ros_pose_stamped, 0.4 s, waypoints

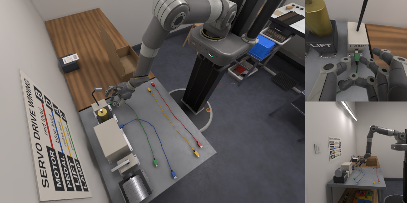R 687 -163 854, 67 -27 -69, -23 -96 15, 11, tips 0 -14 175, 30 54 178, 0 20 177, -30 -25 119. Camera 800 399 1669, -33 -42 -84, -80 61 1
pose: {position: {x: 0.6869, y: -0.1632, z: 0.8538}, orientation: {x: 0.917, y: -0.079, z: 0.374, w: 0.114}}
gripper: {position: 0.0108}
thumb: {thumb_x: 0.0000, thumb_y: -0.0142, thumb_z: 0.1750}
index: {index_x: 0.0303, index_y: 0.0545, index_z: 0.1783}
middle: {middle_x: 0.0000, middle_y: 0.0199, middle_z: 0.1774}
ring: {ring_x: -0.0303, ring_y: -0.0253, ring_z: 0.1192}

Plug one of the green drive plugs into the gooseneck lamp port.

pose: {position: {x: 0.6909, y: -0.1660, z: 0.8539}, orientation: {x: 0.917, y: -0.072, z: 0.377, w: 0.112}}
gripper: {position: 0.0000}
thumb: {thumb_x: 0.0000, thumb_y: 0.0028, thumb_z: 0.1669}
index: {index_x: 0.0303, index_y: 0.0551, index_z: 0.1788}
middle: {middle_x: 0.0000, middle_y: -0.0011, middle_z: 0.1691}
ring: {ring_x: -0.0303, ring_y: -0.0252, ring_z: 0.1191}
